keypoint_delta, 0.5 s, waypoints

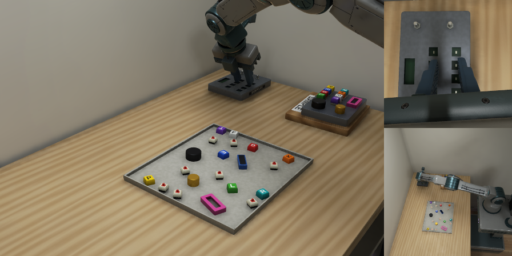R 149 459 1199, 30 85 43, 82 -1 -57, 27. Base. Camera 1318, 1 45 89, 100 -2 0

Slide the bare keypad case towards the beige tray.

R500499499509500494490501508 B500500500
